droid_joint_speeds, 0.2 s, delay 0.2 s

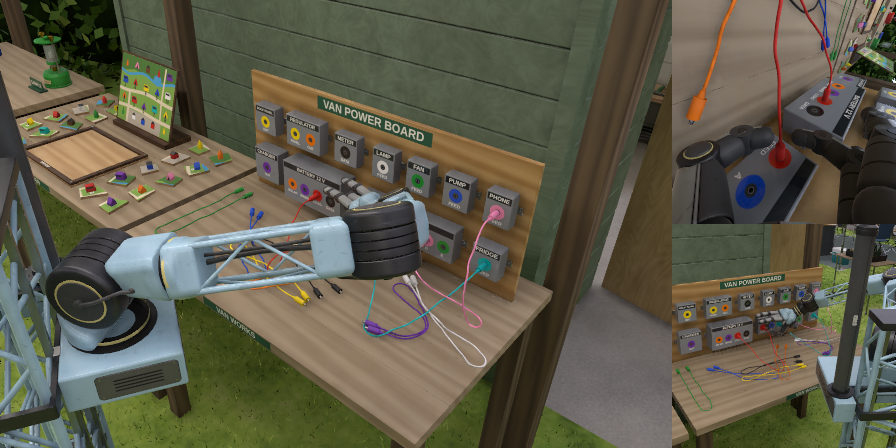R joints 29 75 66 100 -15 29 -93, 690 386 112, -10 81 -58, -29 53 80, 20, tips 0 -24 157, 30 106 171, 0 19 160, -30 106 171. Torso joints 533. Base. Camera 178 -888 985, 29 79 -54, 94 -34 1

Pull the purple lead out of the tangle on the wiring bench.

[0.13, -0.50, 0.02, 0.18, -0.62, 0.49, 0.28, 0.82, 0.000, 0.000, 0.003, 0.000, 0.014, -0.014, 0.000, 0.008, 0.000, 0.000, 0.012, -0.011, 0.004, 0.000, 0.000, 0.00]
